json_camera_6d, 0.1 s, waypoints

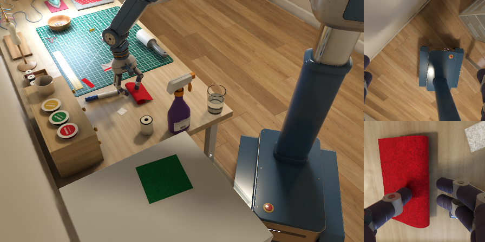R -200 -126 1264, 11 74 67, -85 42 -32, 30, tips 0 -24 145, 12 23 147, -12 23 146. L 629 5 510, 0 69 72, -97 -17 16, 126, tips 0 75 145, 12 -74 147, -12 -74 147. Camera 859, 0 -69 -72
{"right": {"position": [-0.200, -0.126, 1.264], "rotation": [0.510, 0.532, -0.676, -0.853, 0.415, -0.316], "gripper": 0.030, "thumb": [0.000, -0.024, 0.145], "index": [0.012, 0.023, 0.147], "middle": [-0.012, 0.023, 0.146]}, "left": {"position": [0.629, 0.005, 0.510], "rotation": [-0.230, 0.705, -0.670, -0.973, -0.166, 0.160], "gripper": 0.126, "thumb": [0.000, 0.075, 0.145], "index": [0.012, -0.074, 0.147], "middle": [-0.012, -0.074, 0.147]}}

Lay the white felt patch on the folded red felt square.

{"right": {"position": [-0.193, -0.126, 1.257], "rotation": [0.511, 0.489, -0.707, -0.844, 0.441, -0.304], "gripper": 0.037, "thumb": [0.000, -0.028, 0.145], "index": [0.012, 0.027, 0.147], "middle": [-0.012, 0.027, 0.146]}, "left": {"position": [0.629, 0.006, 0.510], "rotation": [-0.230, 0.704, -0.671, -0.973, -0.166, 0.160], "gripper": 0.126, "thumb": [0.000, 0.075, 0.145], "index": [0.012, -0.074, 0.147], "middle": [-0.012, -0.074, 0.147]}}
